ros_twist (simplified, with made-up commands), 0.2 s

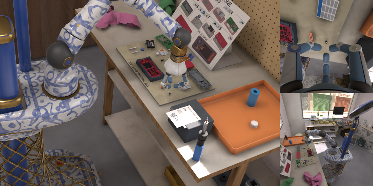R 486 -178 63, -1 0 -100, -14 -99 0, 21, tips 0 -23 133, 14 8 133, -14 8 133. Base. Camera -265 -1440 1351, 32 66 -68, 93 -35 10

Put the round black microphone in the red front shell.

twist: {linear: {x: -0.002, y: -0.001, z: -0.044}, angular: {x: 0.01, y: 0.01, z: 0.01}}
gripper: {position: 0.017}
thumb: {thumb_x: 0.000, thumb_y: 0.012, thumb_z: 0.000}
index: {index_x: 0.000, index_y: 0.000, index_z: 0.000}
middle: {middle_x: 0.000, middle_y: 0.000, middle_z: 0.000}
cmd_vel: {linear: {x: 0.000, y: 0.000}, angular: {z: 0.00}}
